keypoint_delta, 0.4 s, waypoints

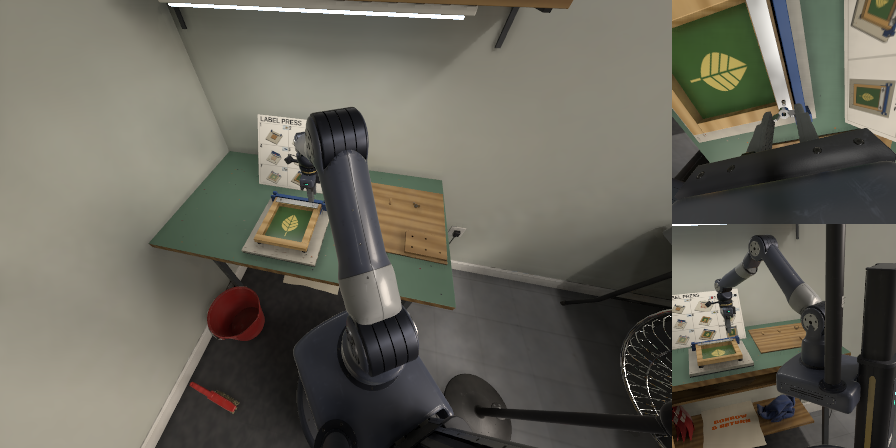R -91 615 627, -1 100 0, 17 0 99, 31. Base. Camera 729, 0 79 62, 100 0 0

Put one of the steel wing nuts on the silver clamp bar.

R500510500506500530495500469 B500500500
